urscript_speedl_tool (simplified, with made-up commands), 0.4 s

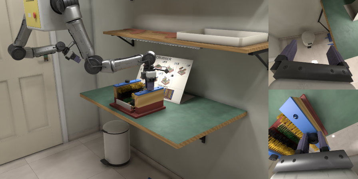R 77 481 1500, 0 100 0, 25 0 -97, 29. L -471 433 2143, 73 65 23, 30 0 -95, 92. Base. Camera 638, -1 31 95, 100 3 0

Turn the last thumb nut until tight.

right: speedl(in_tool([-0.001, 0.000, 0.000, 0.00, 0.00, -0.03]), a=5)
right: rq_move(144)
left: speedl(in_tool([0.000, 0.000, 0.000, 0.00, 0.00, 0.00]), a=5)
left: rq_move(6)
set_base([0.000, 0.000, 0.000])
